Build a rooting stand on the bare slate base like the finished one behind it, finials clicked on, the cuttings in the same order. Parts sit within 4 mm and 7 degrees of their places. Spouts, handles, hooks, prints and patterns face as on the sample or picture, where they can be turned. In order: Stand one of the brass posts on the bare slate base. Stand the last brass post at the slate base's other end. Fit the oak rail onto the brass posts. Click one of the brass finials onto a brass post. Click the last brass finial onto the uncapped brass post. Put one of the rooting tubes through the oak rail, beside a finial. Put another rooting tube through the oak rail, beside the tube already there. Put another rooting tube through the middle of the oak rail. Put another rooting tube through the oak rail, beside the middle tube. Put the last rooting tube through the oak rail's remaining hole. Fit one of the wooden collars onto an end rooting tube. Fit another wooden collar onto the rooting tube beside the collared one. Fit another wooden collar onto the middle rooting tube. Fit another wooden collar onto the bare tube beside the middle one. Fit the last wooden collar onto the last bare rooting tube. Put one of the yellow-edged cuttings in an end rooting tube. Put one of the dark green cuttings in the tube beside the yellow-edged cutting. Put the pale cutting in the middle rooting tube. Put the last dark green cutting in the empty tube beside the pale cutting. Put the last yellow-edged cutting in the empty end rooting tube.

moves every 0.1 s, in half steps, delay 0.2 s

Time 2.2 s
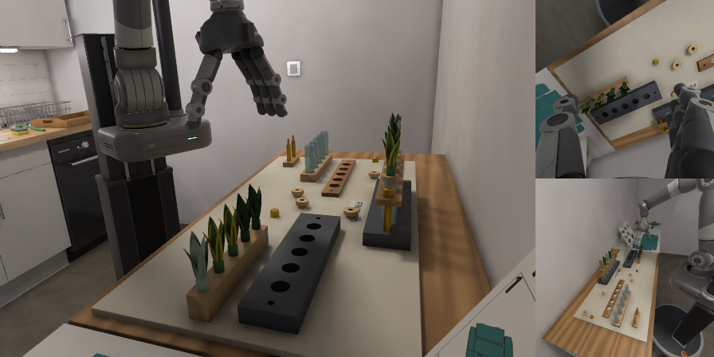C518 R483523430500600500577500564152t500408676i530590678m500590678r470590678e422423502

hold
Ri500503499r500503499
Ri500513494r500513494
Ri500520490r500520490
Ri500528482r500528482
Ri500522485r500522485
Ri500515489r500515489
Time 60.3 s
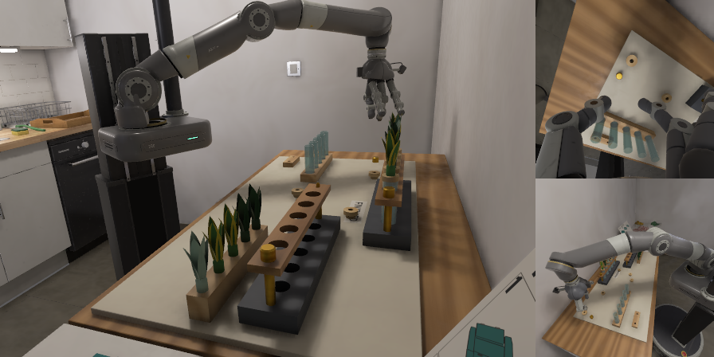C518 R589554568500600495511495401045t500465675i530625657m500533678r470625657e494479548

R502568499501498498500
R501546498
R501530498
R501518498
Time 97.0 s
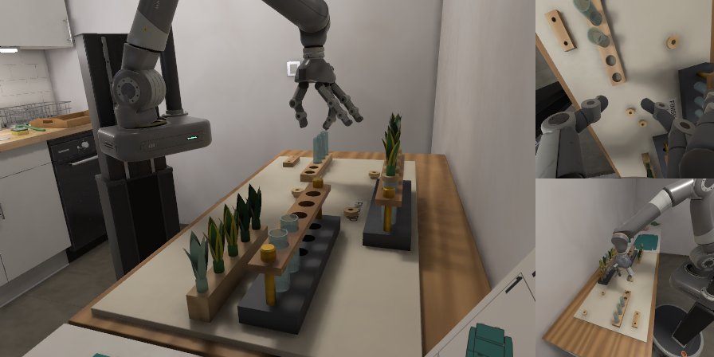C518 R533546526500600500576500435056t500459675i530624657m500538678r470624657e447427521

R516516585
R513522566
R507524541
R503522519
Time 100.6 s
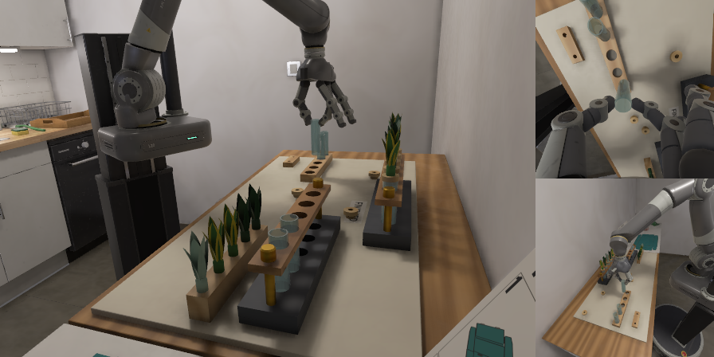C518 R533544527500600500576500435024t500473675i530602673m500520677r470603673e446427520

R483482396
R483482396i500497501
R482480398i500496501r500497501
R482480398
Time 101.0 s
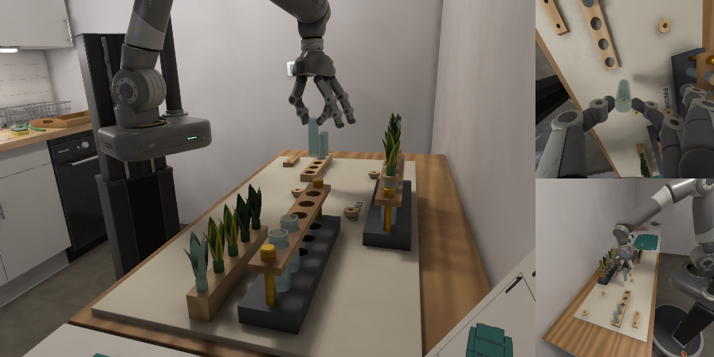C518 R529540504500600501576500435024t500473675i530598675m500520677r470597675e441425515

R482482398
R482482398
R482482398
R482482398
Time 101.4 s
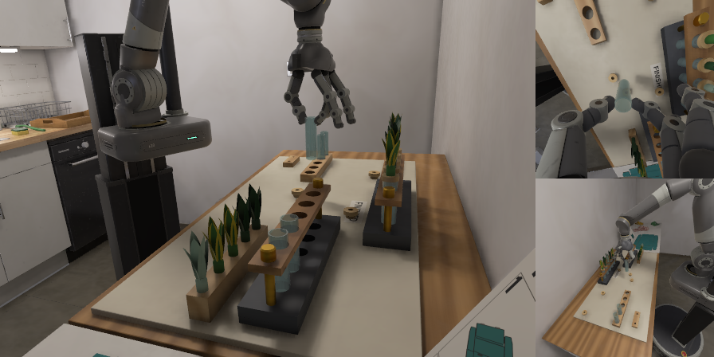C518 R524536481500600501576500435024t500473675i530594676m500520677r470595676e439425510

R482480398
R483480396
R483482396
R482482398
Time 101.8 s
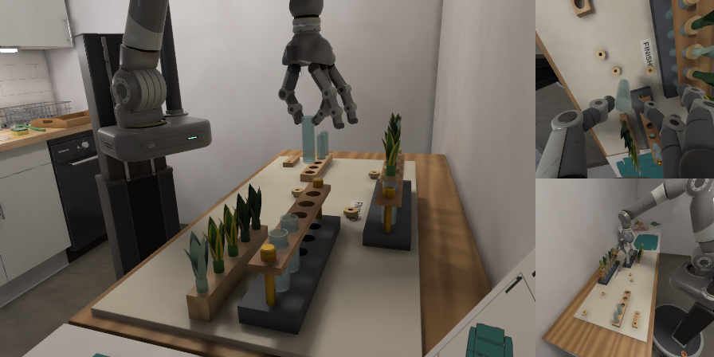C518 R520531458500600501576500435024t500473675i530594676m500520677r470594676e441427503

R482482398e515516469
R482482398498500499500
R482486398
R481492395
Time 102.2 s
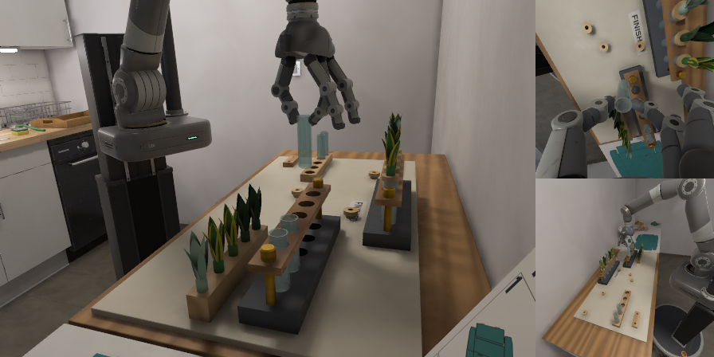C518 R516527435500600500576500435024t500473675i530594676m500520677r470594676e444431495

R482500398
R483510402
R486524422
R490534445
